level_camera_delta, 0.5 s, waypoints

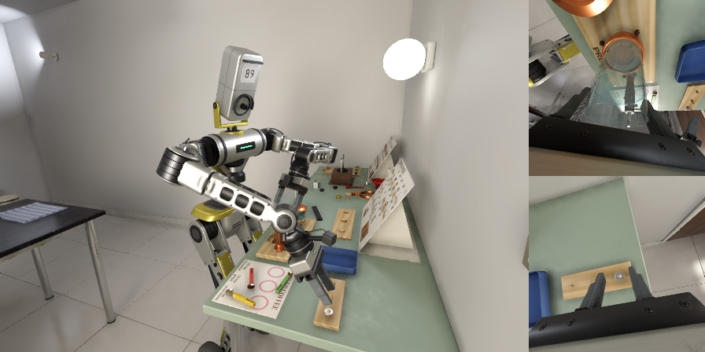R 132 437 533, 47 87 -18, -37 1 -93, 42. L 59 364 904, -40 86 -31, 62 0 -79, 88. Base. Camera 1314, -1 26 97, 100 5 0

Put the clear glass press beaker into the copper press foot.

R500500501 L500502500501500500518 B500500500
